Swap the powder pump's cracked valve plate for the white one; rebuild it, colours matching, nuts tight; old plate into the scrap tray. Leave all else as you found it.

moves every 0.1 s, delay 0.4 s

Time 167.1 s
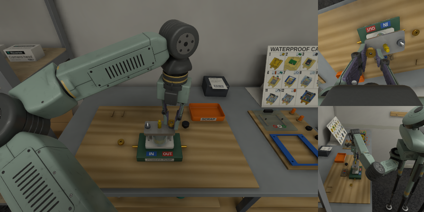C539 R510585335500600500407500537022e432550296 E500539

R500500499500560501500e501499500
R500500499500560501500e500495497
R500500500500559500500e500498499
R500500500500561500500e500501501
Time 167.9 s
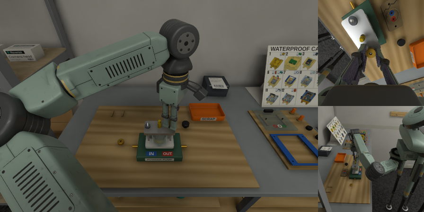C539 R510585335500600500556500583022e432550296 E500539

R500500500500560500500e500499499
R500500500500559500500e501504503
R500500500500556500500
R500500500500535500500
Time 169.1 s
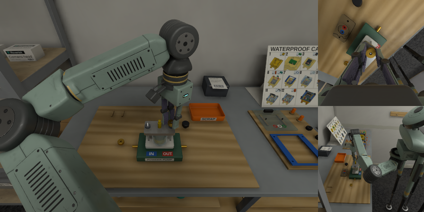C539 R510585335500600500561500421022e433556300 E500539

R500494500500441500500e503466479
R500497501500441500500e502480487
R500499500500441500500e500497497
R500500500500440500500e499501500
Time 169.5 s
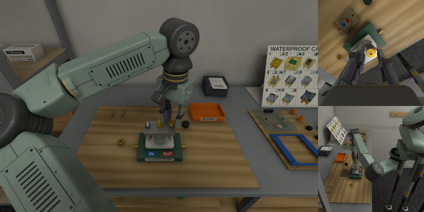C539 R510584335500600500585500447030e433549296 E500539

R500500500500441500500e500500500
R500500500500441500500e500499499
R500500500500439500500e500500499
R500500500501441500500e499502501
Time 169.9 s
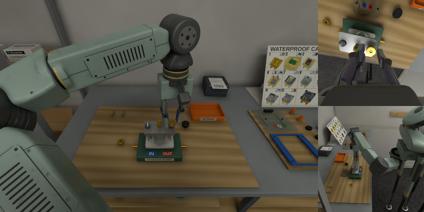C539 R510582335500600500595500532030e433541291 E500539

R500500500501440500500e500500500
R500500500500440500500e500499499
R500500500500440500500e500500500
R500501500500440500500e499502501
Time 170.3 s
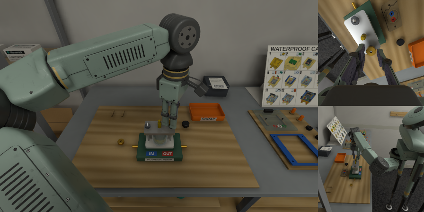C539 R510582335500600500535500594030e433540291 E500539

R500503500500441500500e499503501
R500506500500440500500e499500499
R500507500500445500484e498502500
R499505500500464500500e498503500
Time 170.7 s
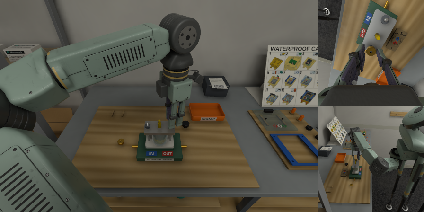C539 R510582335500600500449500586030e433541291 E500539

R500503500500490500500
R500501500500523500500
R500501500500547500500
R500501500500558500500e499524515
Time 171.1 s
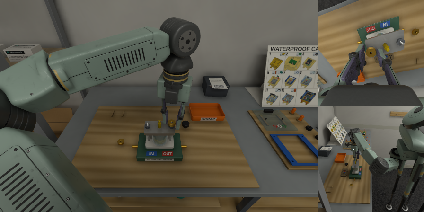C539 R510585335500600500402500519029e433541291 E500539

R501501500500560500500e500515510
R501501500499561500500e500504503
R500501500499561500500e500499500
R500501500500561500500e500502501
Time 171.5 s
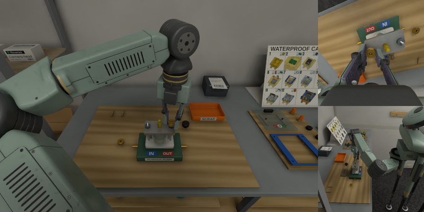C539 R510585335500600500408500540022e432547294 E500539

R500501500500561500500e500503501
R500501499500560500500e500501500
R500501499500560500500e500496497
R500501499499561500500e500498499
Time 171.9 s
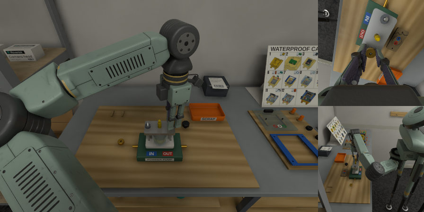C539 R510585335500600500473500596022e432550296 E500539

R500501499500560500500e501501501
R500501499500560500500e500500500
R500501499500560500500e500500500
R500501500500560500500e501502502
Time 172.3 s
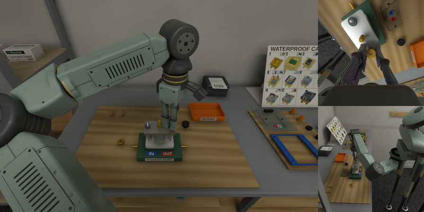C539 R510585335500600500558500582022e432550296 E500539

R500501500500559501500e501500501
R500501500500560501500e501507505
R500501500500556500500
R500500500500535500500
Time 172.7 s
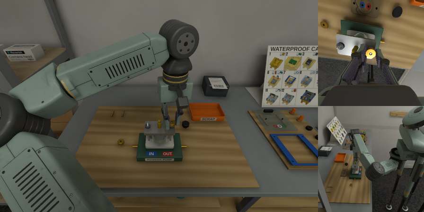C539 R510585335500600500600500507022e432550296 E500539

hold
hold
hold
R500500500500500500511
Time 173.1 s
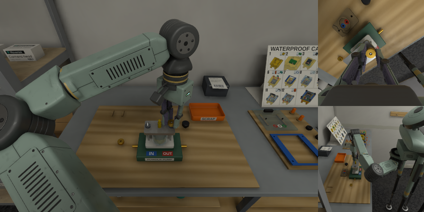C539 R510585335500600500570500429022e432554299 E500539

hold
hold
hold
hold
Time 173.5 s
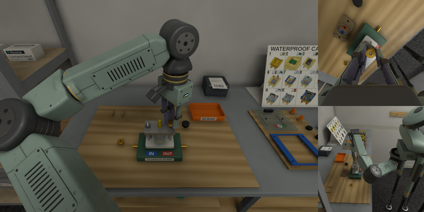C539 R510585335500600500562500421022e433556300 E500539

hold
R500495500500499500500
R500487500500498500500
R497475500500488500500e503479493
R493462501500472500500e503466484
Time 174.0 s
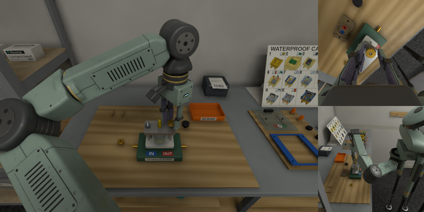C539 R510585335500600500562500421033e433556300 E500539

R484457502500460500500e501462476
R473459503500455500500e497465468
R462468505500455500500e493473464
R454479506500454500500e490481462
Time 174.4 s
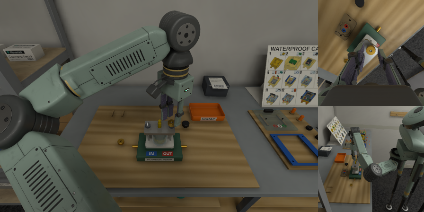C539 R509580335500600500568500426033e433552299 E500539

R450491507500454500500e488488464
R449500507500455500500e485503474
R452512506500455500500e485510478
R457527506500454500500e484514480
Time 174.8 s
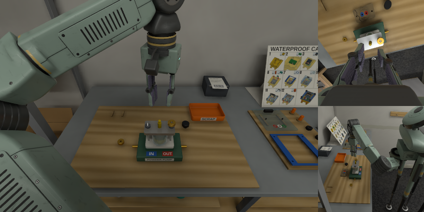C539 R498563336500600500598500480033e432537286 E500539

R466537505500455501500e485515482
R474544504500454501500e487515484
R481549502500454501500
R487550501500454500500
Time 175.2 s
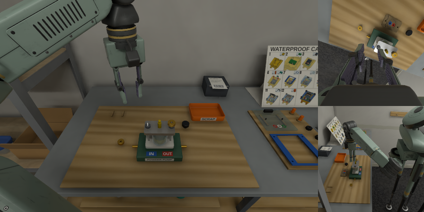C539 R477562339501600500588499547033e426537273 E500539

R492550501500455500500
R495549501500457500500e491518497
R497543500501462500500e491520498
R499533500501471500500
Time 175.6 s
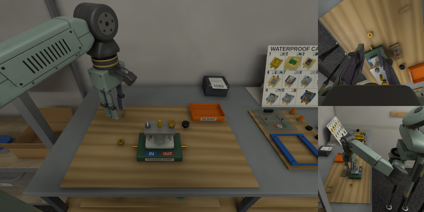C539 R465581341500600500538500592033e421543266 E500539

R500519500500482500500
R501507500
hold
R500500500
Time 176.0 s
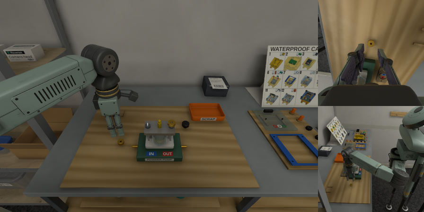C539 R462602341500600500477500597033e417549263 E500539

hold
R500503500
R500509500
R500515500
R500520500
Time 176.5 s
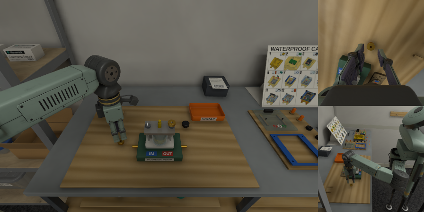C539 R462607341500600500462500592033e417549263 E500539

R500520500
R500515500
R500509500500500500481
hold
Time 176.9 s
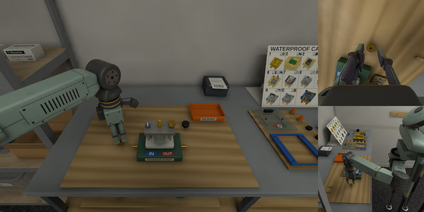C539 R462610341500600500462500592033e417551263 E500539

R500502500
hold
hold
hold
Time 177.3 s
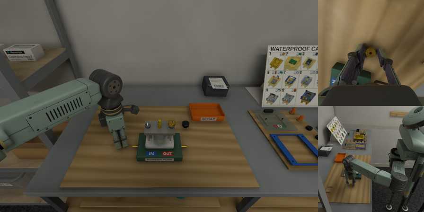C539 R462617341500600500462500592032e416554264 E500539

hold
R500491500500494500500
R501481500500485500500e503490498
R502471499500469501500e502492499
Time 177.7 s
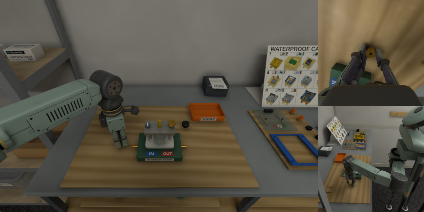C539 R462617341500600500462500592023e416554264 E500539

R503466499500455501500e504489500
R506464499500448500490e505487501
R510465498500447500500e505489503
R514466497500446500500e507486504
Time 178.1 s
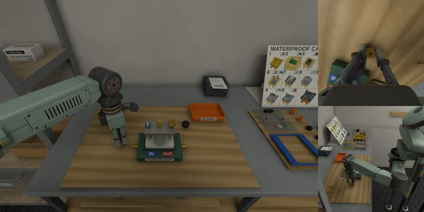C539 R463613341500600500453500588022e416552263 E500539

R517468496500446500500e508486506
R521471495500446500500e507489509
R523474495500447500500e506494513
R526476495500446500500e508492513
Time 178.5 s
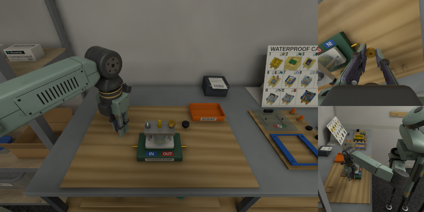C539 R465599340500600500407500536022e418547264 E500539

R528479494500447499500e509492514
R530482493500448499500e509492514
R530486493499450500500e509493515
R523495495499458500500e508493510
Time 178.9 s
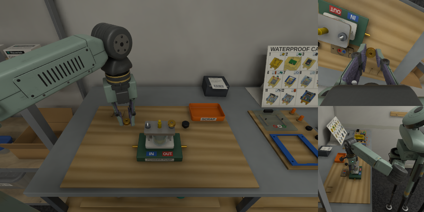C539 R474586338499600500409500458022e421543267 E500539

R515503497500469499500e504497505
R507505499500484499500e500501503
Re499502502
R500501500500499500500
